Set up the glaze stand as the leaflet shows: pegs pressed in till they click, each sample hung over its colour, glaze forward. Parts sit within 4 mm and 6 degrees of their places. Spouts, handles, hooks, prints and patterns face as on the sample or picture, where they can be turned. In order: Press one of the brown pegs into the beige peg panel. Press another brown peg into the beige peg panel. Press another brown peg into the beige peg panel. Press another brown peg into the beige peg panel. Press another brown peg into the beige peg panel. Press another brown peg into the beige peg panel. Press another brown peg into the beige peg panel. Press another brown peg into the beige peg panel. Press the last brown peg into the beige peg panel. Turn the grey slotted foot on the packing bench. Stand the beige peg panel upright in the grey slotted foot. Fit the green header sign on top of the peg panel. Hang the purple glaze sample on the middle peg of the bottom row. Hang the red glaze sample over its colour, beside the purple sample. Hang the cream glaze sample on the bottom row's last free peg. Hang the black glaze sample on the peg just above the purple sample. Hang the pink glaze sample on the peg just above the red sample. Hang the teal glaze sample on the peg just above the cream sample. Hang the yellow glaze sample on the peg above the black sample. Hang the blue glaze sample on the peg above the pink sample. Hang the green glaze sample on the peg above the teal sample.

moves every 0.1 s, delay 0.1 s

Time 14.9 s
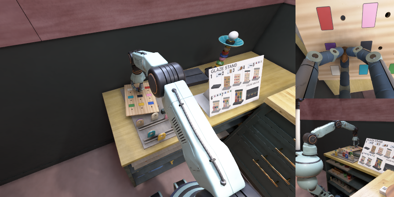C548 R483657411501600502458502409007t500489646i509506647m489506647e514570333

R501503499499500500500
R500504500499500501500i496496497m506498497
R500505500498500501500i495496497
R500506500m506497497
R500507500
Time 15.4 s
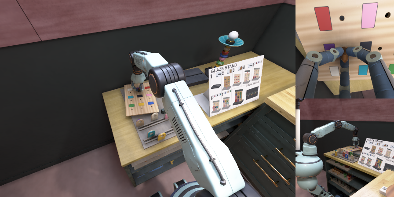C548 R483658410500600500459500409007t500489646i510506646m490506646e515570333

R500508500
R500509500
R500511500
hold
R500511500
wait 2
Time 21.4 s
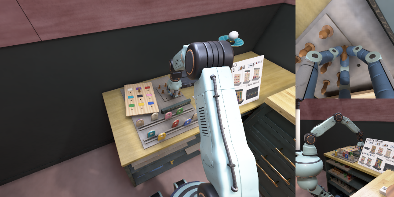C548 R542663403507599507428510431008t500487648i511506648m491505648e541550329

Rm507496495
hold
hold
hold
R500497500
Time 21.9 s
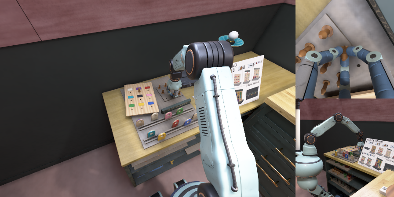C548 R542663403507600507428510431007t500487647i510506647m491505647e541550329

R500494500
R500491499
R500489499
R500485500
R498481501
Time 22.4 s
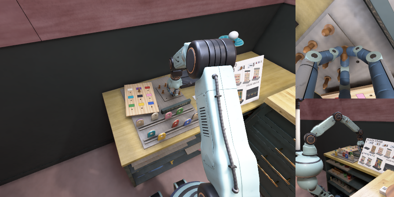C548 R542659403507600507428510431007t500487647i510506647m491505647e541548328

R487480503500499500500
R473481506498498500500
R459485508496497500500
R448489508494496502500
R443497506491495506500
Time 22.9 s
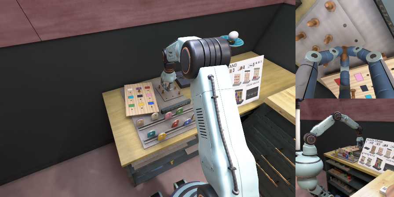C548 R529649406507600503430507429007t500487647i510506647m491505647e536546327

R444503505490494509500
R451500510496492507500
R461494515503491502500
R474497513505493499500
R483504509504495499500
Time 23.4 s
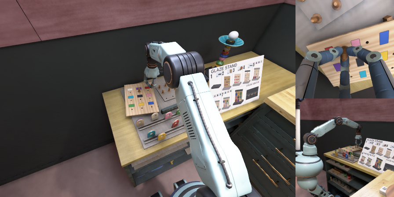C548 R503647411499600497441497419007t500487647i510506647m491505647e526560332

R492509505
R498511502
R501508500
hold
hold
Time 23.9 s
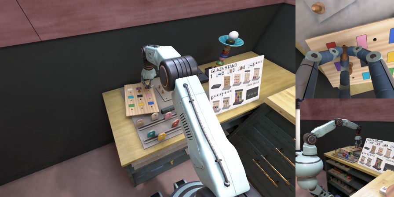C548 R500651412500600499443499418007t500487647i510506647m492505647e523564333

hold
R499505501502500500500
R498509501502500499500
R498509500502500498500
R498508500
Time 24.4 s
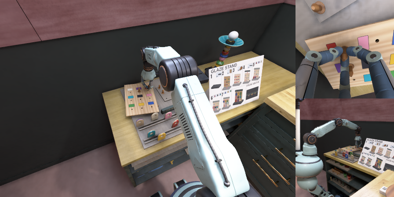C548 R499654413501600501443502418007t500487647i510506647m492505647e523564333

R498506500501500499500
R497505500
R497504500
R497504501
R499503501
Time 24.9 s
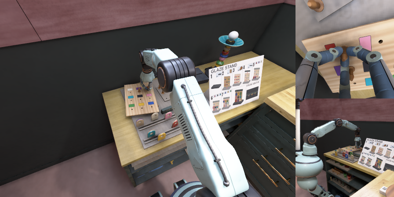C548 R498657413502600503443504418007t500487647i510506647m492505647e522565333

R500502501
R501502499
R502503498
R501504498498500501500
R500506500497500503500
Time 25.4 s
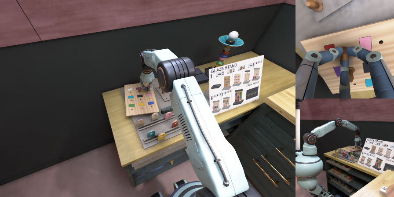C548 R498657413502600503443503418007t500488647i510506646m491505647e522565333

R500508501
R500508500
R500509500
R500511500
hold
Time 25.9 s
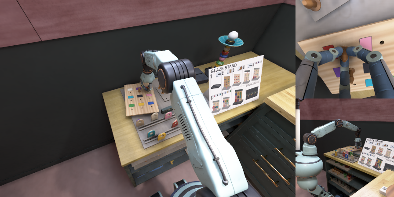C548 R498659413499600501443500418006t500488646i510506646m492505646e522567335

R500511500
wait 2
R500508500t500502499i497499499m503498499
R501504500t500501500i499500500m501500500
R501502500t500498500i502501500m498501500
R500501500t500496500i504502500m496502500
R500500500t500490500i509505500m490506500
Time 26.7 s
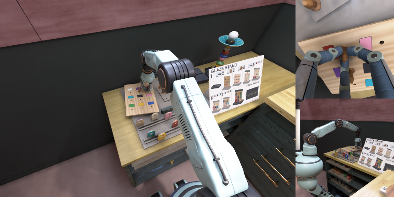C548 R498658413499600500443500418009t500486646i511506646m491505646e522567334

R500499500t500491500m490506500
R500498500t500495500i505503501
R500498500m497502501
R500496500
R500492500
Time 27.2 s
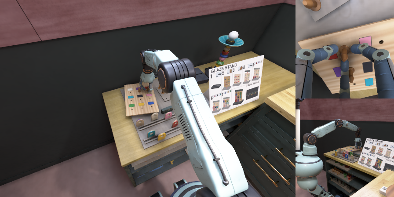C548 R498658413499600500443500418029t500477646i519511647m481511646e522567334

R500486500
R500482500
R500478500
R502476500
R511480501500501499500
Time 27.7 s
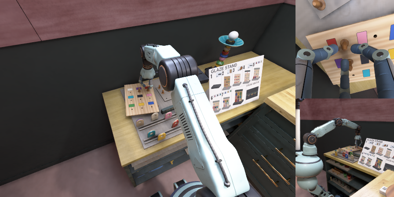C548 R498649413499600501443500418028t500477646i519511647m481511647e523563333

R522487502500503499500
R539495503501506499500
R554502503502508498500
R561506499502509498500
R562507496502509498500
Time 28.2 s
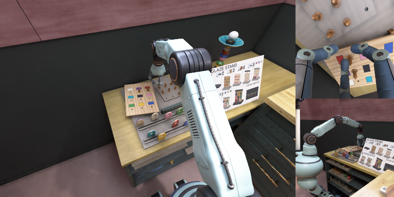C548 R517645414502600503436503424028t500478646i519511647m481511647e530556331

R562506492503509497500
R560507489503508497500
R553507487502507497500
R542508488501506498500
R526512493501504499500
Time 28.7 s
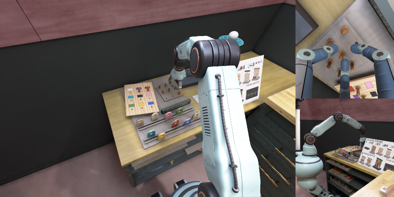C548 R549649409506600506425509435028t500478646i519511647m481511647e543548328

R512515498501502499500
R503511499
hold
hold
hold
